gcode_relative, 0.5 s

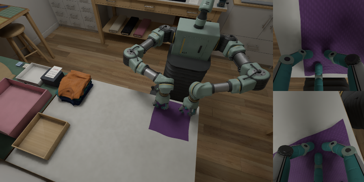R 499 -121 14, 0 0 -100, -49 87 0, 19, tips 0 -19 145, 15 8 145, -14 8 145. L 491 51 15, 1 0 -100, 50 -87 0, 28, tips 0 22 146, 19 -12 147, -20 -11 147. Base. Camera 1016 -136 863, -56 -17 -81, -29 96 0

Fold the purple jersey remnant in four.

T1 G91 G1 X1.9 Y0.2 Z-1.4 A0.0 B0.0 C0.0 S28.4
T1 M100 (thumb) 0.0 -7.1 2.9
T1 M100 (index) 10.4 5.9 4.1
T1 M100 (middle) -10.1 5.5 4.3
T2 G91 G1 X1.9 Y0.2 Z-1.4 A0.0 B0.0 C0.0 S29.6
T2 M100 (index) 0.9 0.8 -0.8
T2 M100 (middle) -0.4 -0.4 1.0
M100 (base) -47.0 -0.3 0.1
